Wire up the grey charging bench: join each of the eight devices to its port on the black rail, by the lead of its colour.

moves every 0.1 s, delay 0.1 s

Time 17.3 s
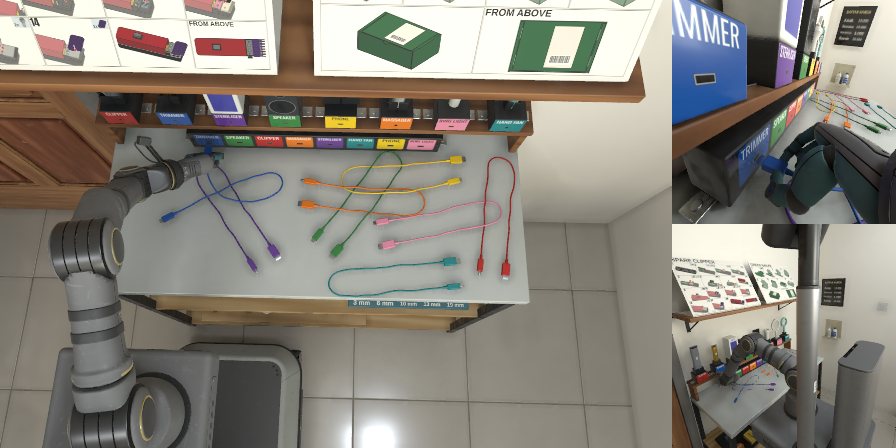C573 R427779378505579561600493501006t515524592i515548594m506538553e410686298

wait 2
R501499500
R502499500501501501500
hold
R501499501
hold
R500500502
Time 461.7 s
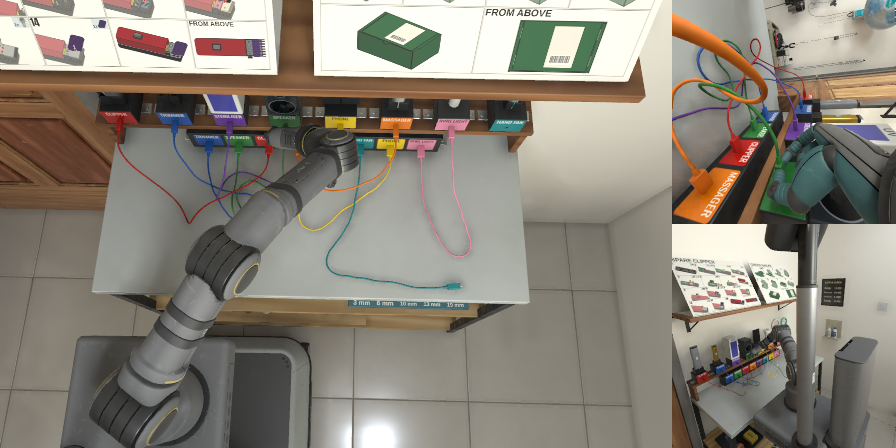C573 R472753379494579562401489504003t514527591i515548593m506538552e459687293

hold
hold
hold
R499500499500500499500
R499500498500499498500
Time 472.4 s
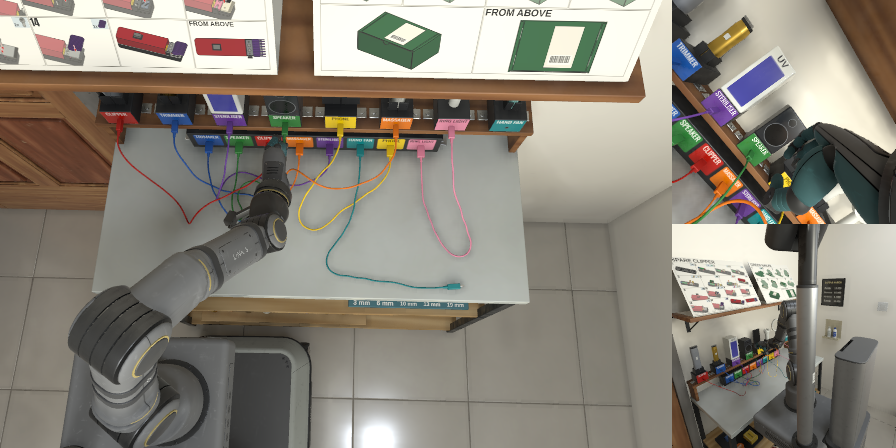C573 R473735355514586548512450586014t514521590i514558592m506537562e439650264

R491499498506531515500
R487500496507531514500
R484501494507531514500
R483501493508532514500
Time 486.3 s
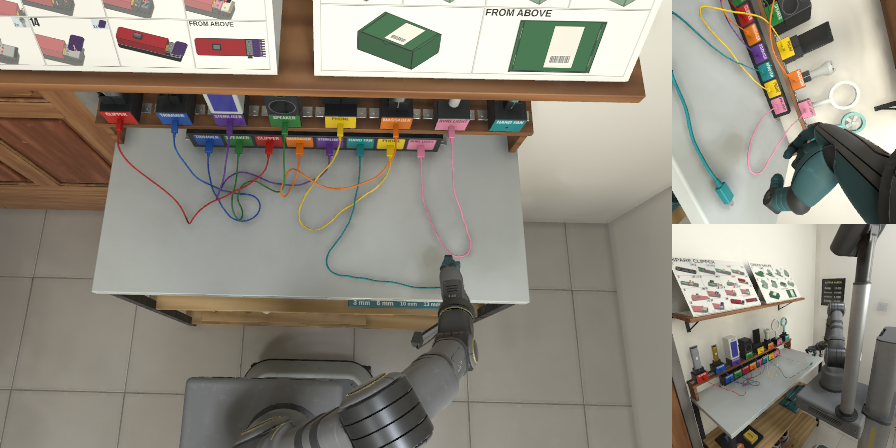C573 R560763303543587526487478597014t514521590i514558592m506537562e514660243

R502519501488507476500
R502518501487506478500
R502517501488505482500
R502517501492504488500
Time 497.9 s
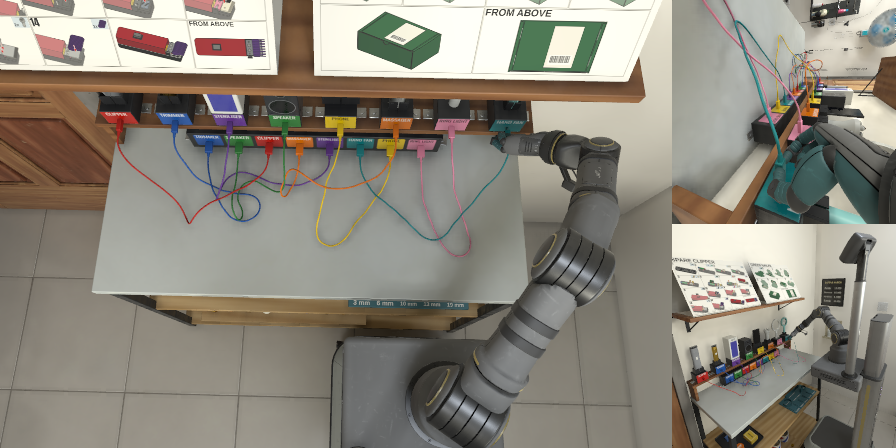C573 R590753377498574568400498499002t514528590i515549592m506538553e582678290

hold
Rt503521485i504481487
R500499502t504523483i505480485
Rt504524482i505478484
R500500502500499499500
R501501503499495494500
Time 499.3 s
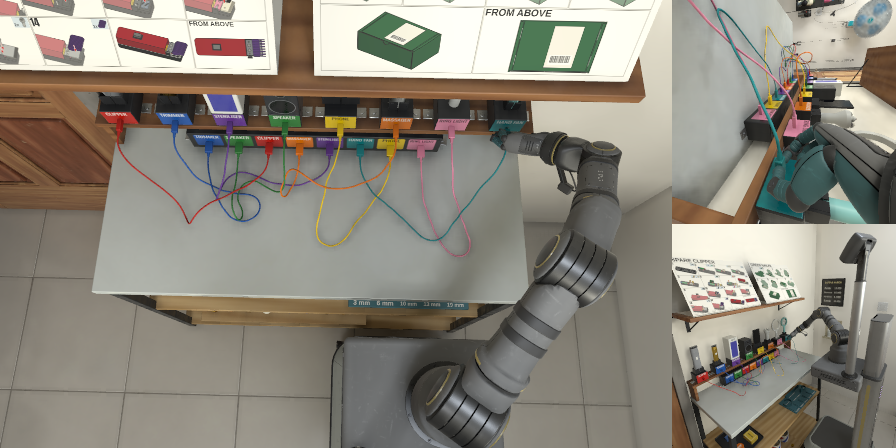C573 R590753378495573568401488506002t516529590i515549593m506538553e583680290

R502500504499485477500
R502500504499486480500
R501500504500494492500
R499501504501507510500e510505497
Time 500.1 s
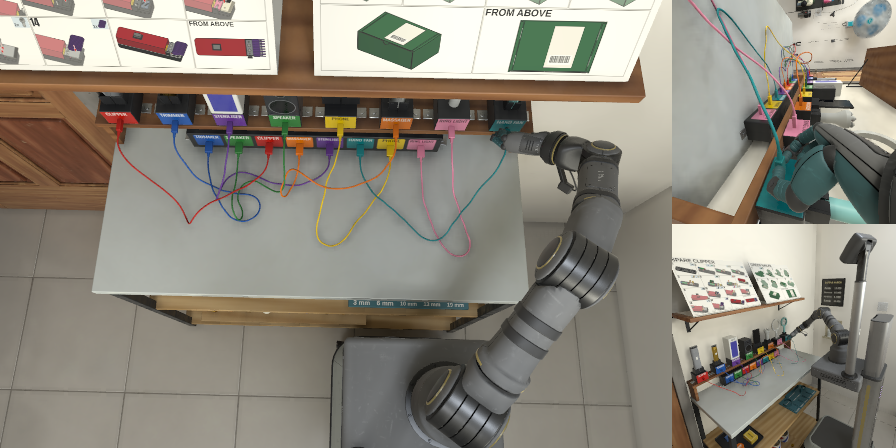C573 R590753378494573568401487506002t516529590i515549593m506538553e584680290

R502501505500485477500
R502500505500487479500
R501500505500494491500
R500500506500507510500
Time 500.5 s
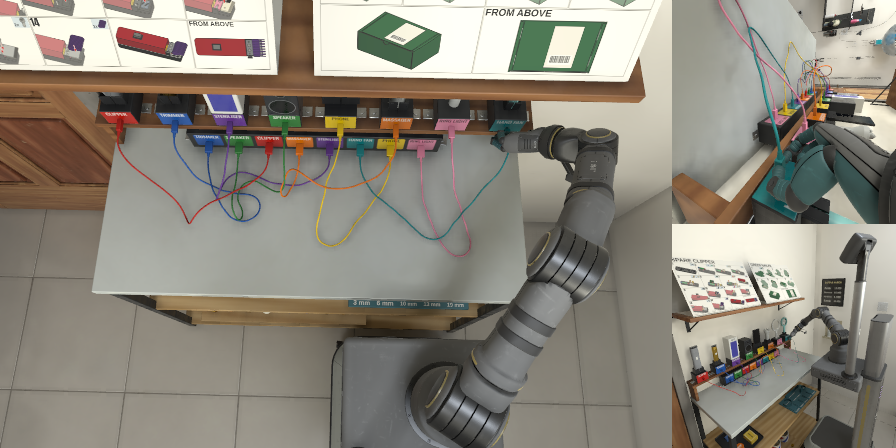C573 R591753378500574567401508491002t516529590i515549592m506538553e580679291

R499501506500515523500t501523483i505477481
R499501506501514521500
R500501506501507510500
R500501506500498496500
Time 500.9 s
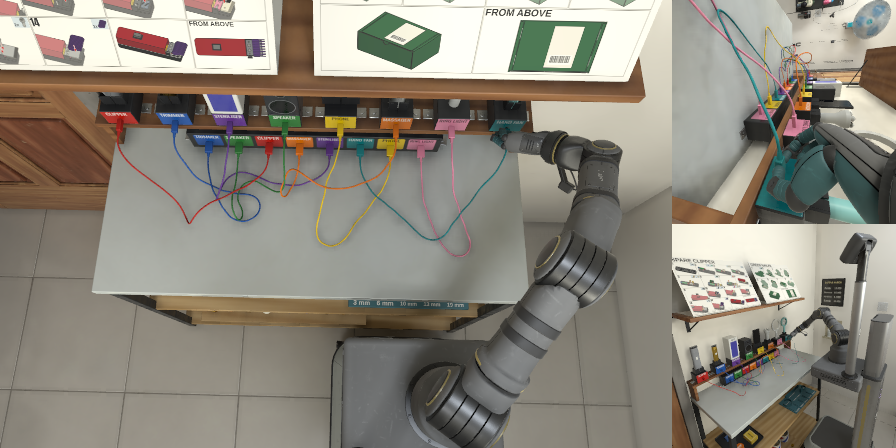C573 R590753378494573568401487506002t516529590i516549592m506538553e584681290

R501501506499493489500
R501500506499493490500
hold
R500501506
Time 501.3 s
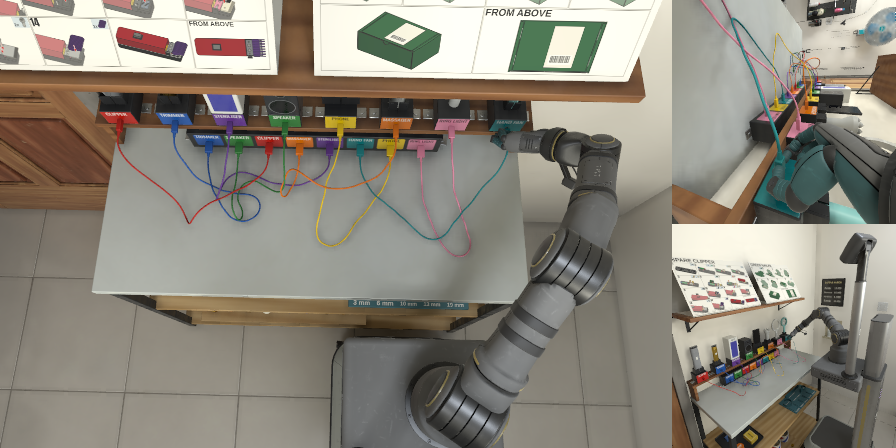C573 R590753378497574567400497499002t516529590i516549592m506538553e582680291

hold
hold
R501501506500495492500
R501501507500490485500
R501501507500491486500
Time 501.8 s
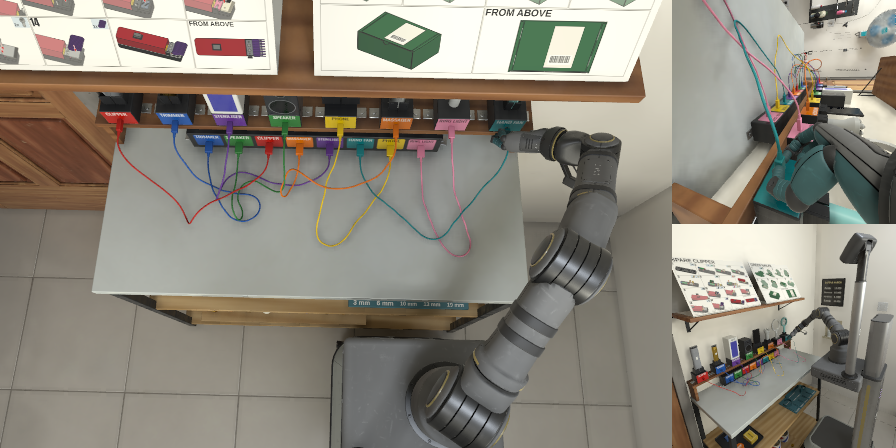C573 R591753378499574567400503495002t516529590i516549592m506538553e581680292

R500501507500498496500
R499501505501510514500
R499501505501519528500
R499501504501516525500
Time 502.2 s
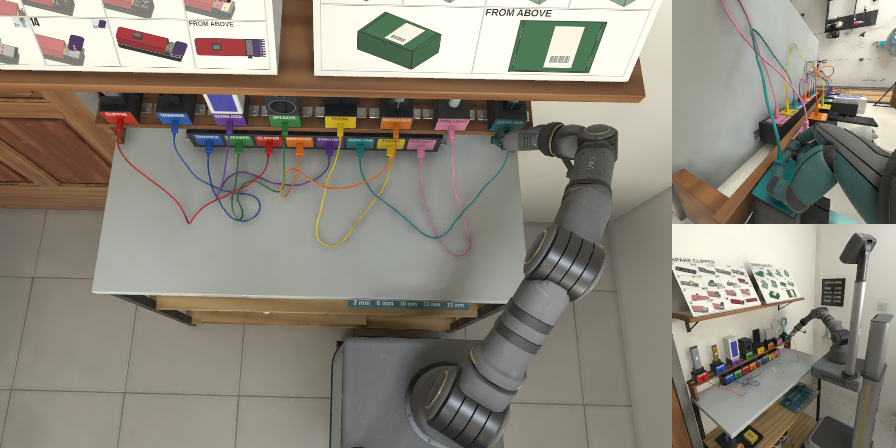C573 R590753379498574567400500497002t516529590i516549592m506538553e582681291

R500500504500507510500
R500500505500492487500
R500500505499482472500e486495507
R501500505499483476500
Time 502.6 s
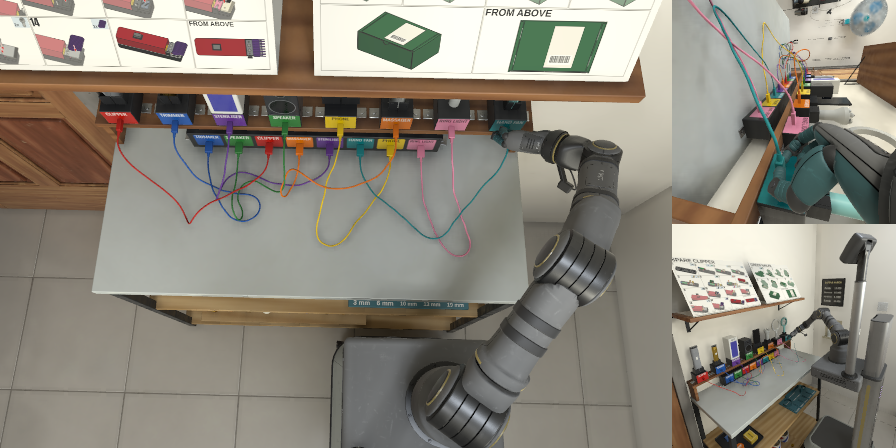C573 R590753379497574568400496500002t516529590i516549592m506538553e581680292

R501500505500493490500
R500501504501508512500
R500501505501519527500
R500501505501517525500t500523484
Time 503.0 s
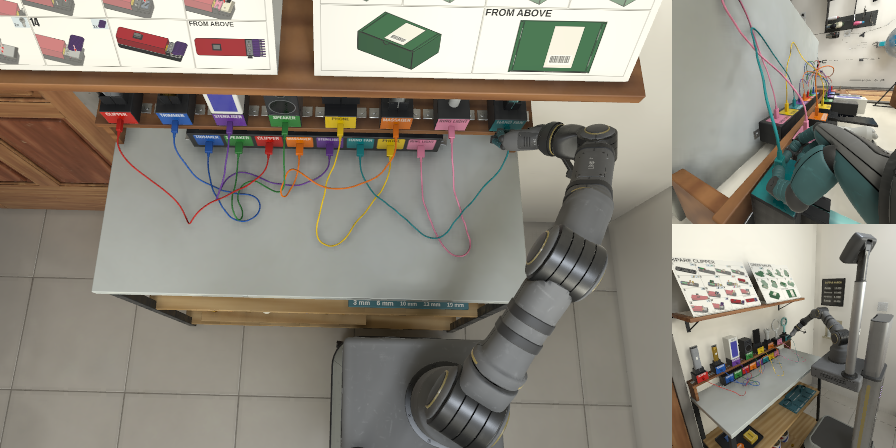C573 R590753379498574567400500497002t516529590i516549592m506538553e583681291

R500500505500507511500
R500500505500491488500
R500500506499481472500
R500500506499484475500
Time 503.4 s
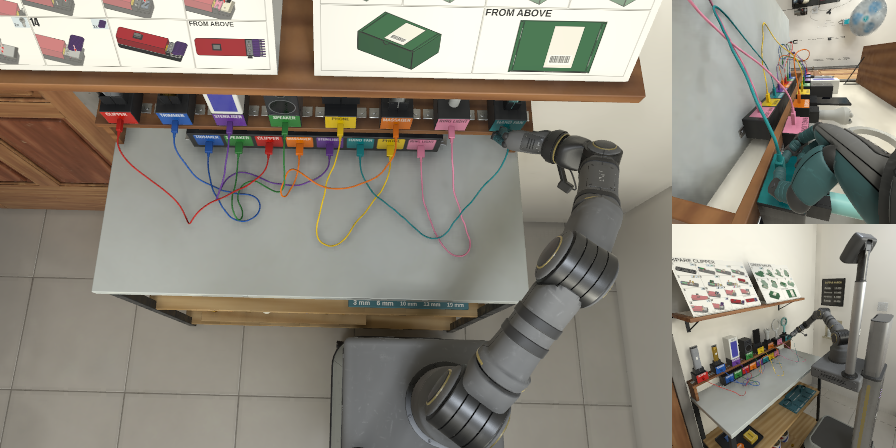C573 R590753379496574568400495500002t515529590i516549592m506538553e582681292

R501500506500494490500
R500501505501508512500
R500501505501518527500
R500500506500516525500
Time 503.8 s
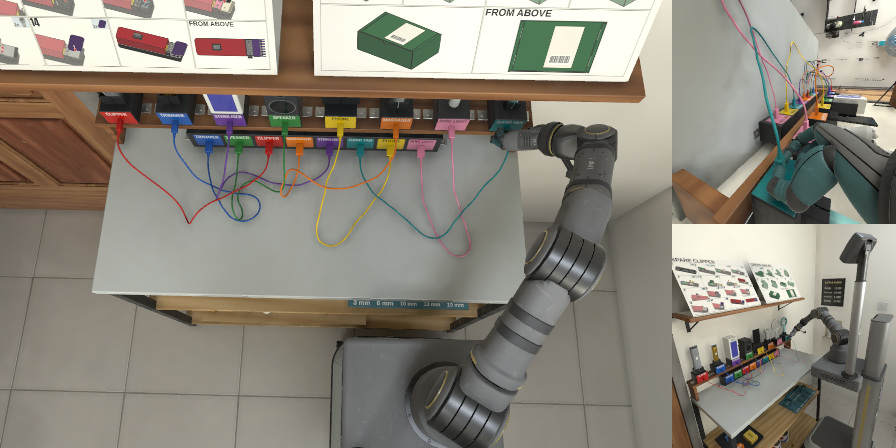C573 R590753379498574567400500497002t515529590i516549592m506538553e583681291

R500500506500508512500
R500500506500497496500
R500500507500491486500
R500500507500492488500
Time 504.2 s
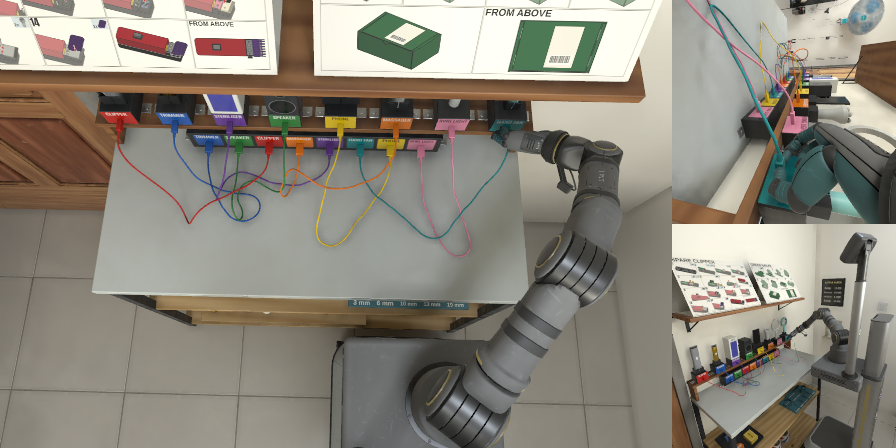C573 R590753379494574567401489504002t514529590i516549592m506538553e583682291

hold
R500500506500499498500
hold
hold
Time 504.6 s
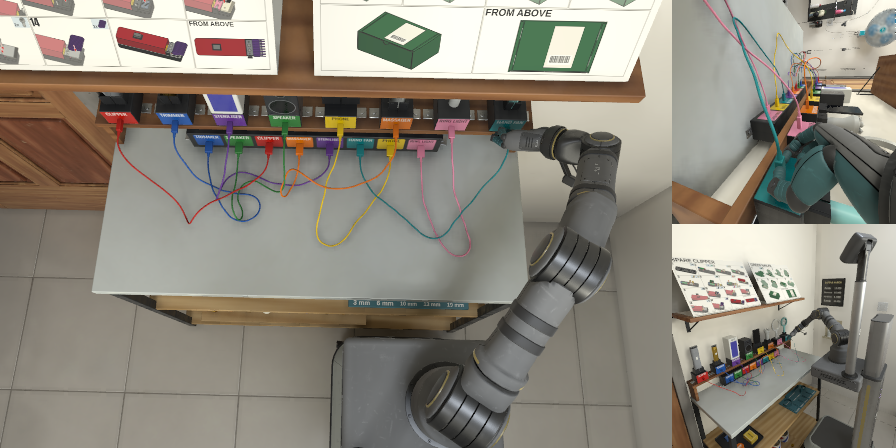C573 R590753379497574567400497498002t515529590i516549592m506538553e582681292

R500500503
R500500500
R500500499
hold
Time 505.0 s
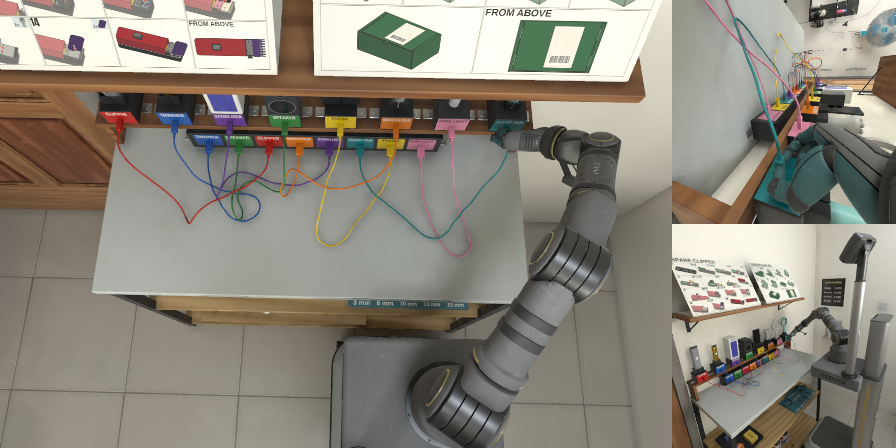C573 R590753379497574567400498498002t515529590i516549592m506538553e582680291

hold
hold
Rt500513493i502486491
Rt501500500i500499500
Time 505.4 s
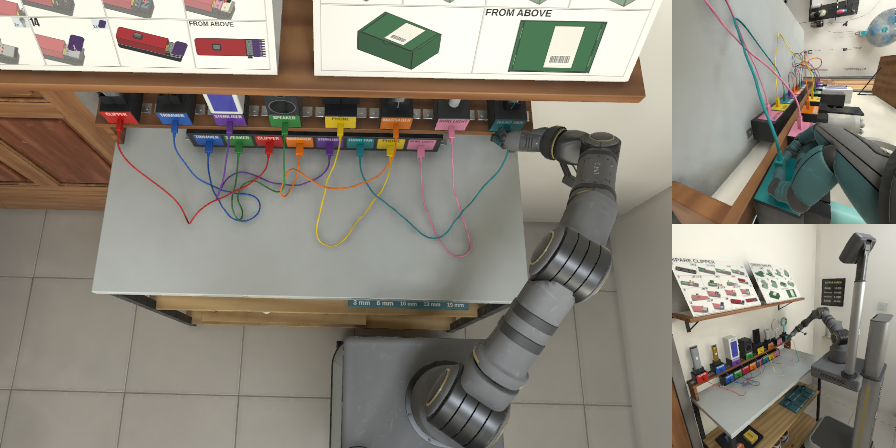C573 R590753379497574567400498498002t515529590i516549593m506538553e582680291

Rt500499500i499501500
Rt500498500i499502500
Rt500498500i500503500
Rt500497500i500503500
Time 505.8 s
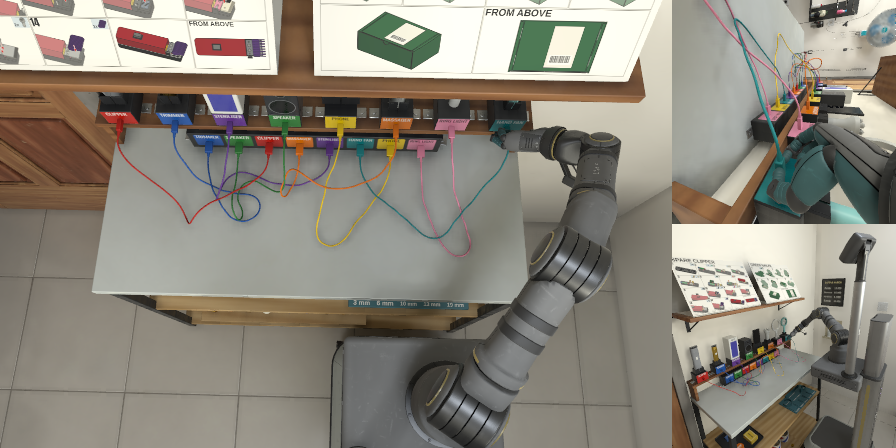C573 R590753379497574567400498498005t515527590i515551593m506538553e582680291

Rt500492501i499508499m500499503
Rt499488501i498512499m500500505
Rt499489500i498512499
Rt499492499m499500505
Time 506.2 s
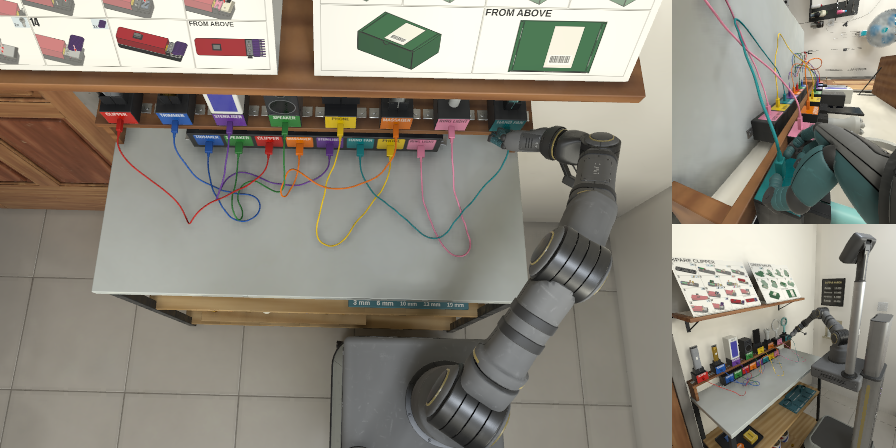C573 R590753379497574567400498498021t514517591i514562592m506538557e582680291

Rm499499504
Rm500499504
R500494494
R500486484
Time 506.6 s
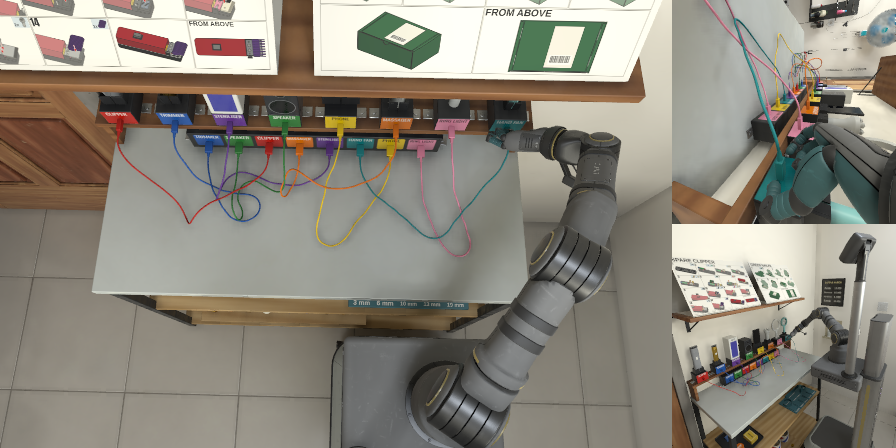C573 R590753378497574567400498498026t514513590i513566592m505537562e582680291

R501477470
R502471458e495462469
R502470449
R502472443
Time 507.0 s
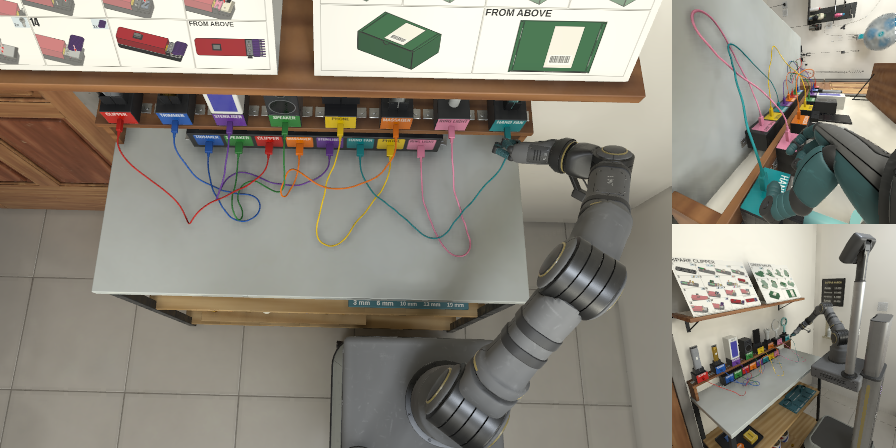C573 R591743364498574568400498499026t514513590i513566592m506537562e580666281

R503475441
R503477440
R503479444
R502482450
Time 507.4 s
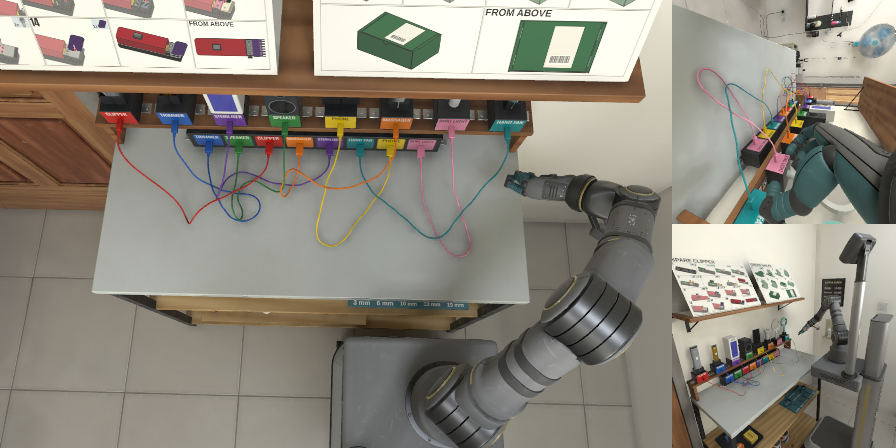C573 R592734342498574568400498499026t514513590i513566592m506537562e574655267

R502485460
R502489469
R502493481
R501497491
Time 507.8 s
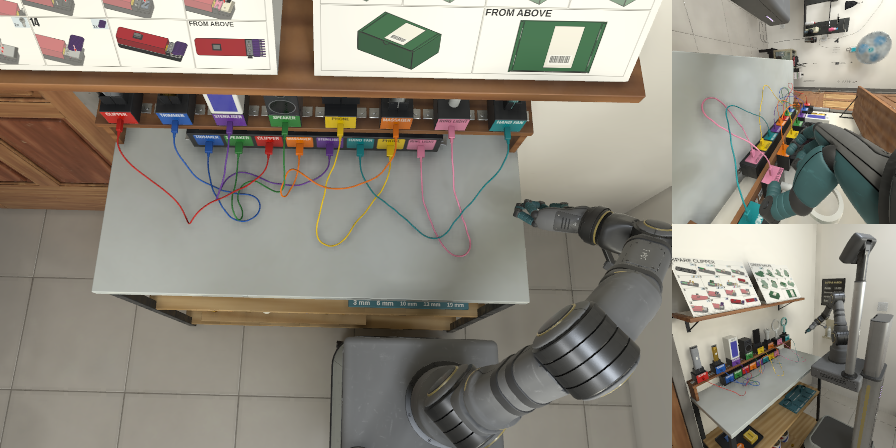C573 R593729329497574568400498499026t514513590i513566592m506537562e569650260

hold
hold
hold
hold
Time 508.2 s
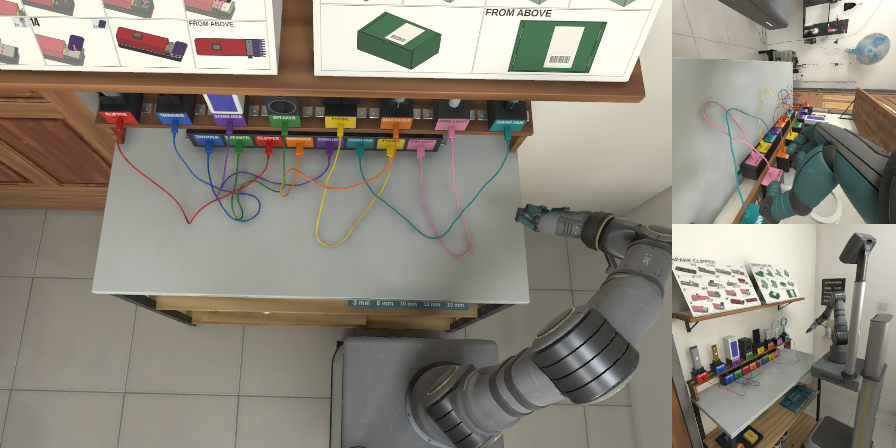C573 R593729328497574567400498498026t514513590i513566592m506537562e569650259

hold
hold
hold
hold
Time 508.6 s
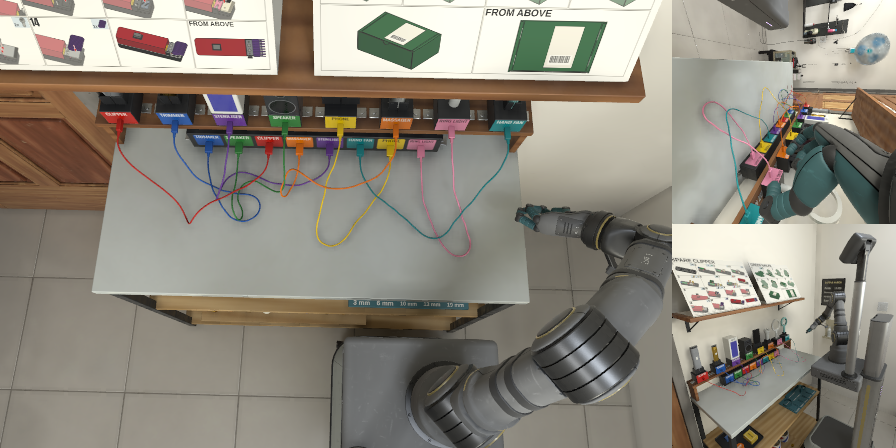C573 R593729328497574567400498498026t514513590i513566592m506537562e569650259

hold
hold
hold
hold
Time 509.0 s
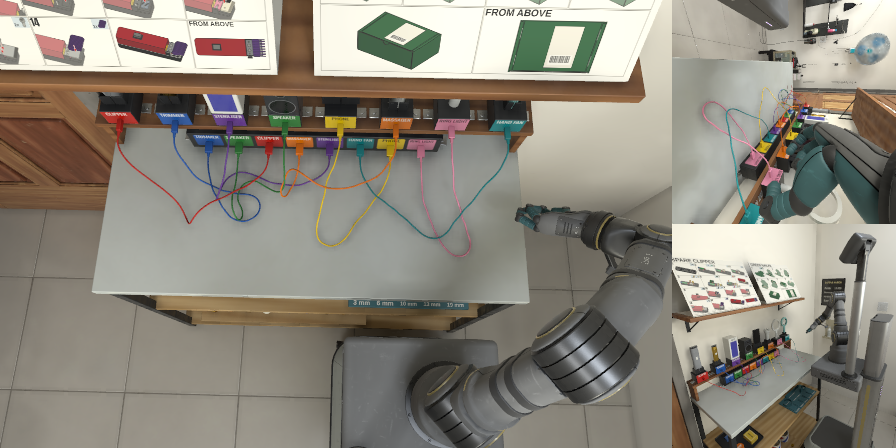C573 R593729328497574567400498498026t514513590i513566592m506537562e569650259

done
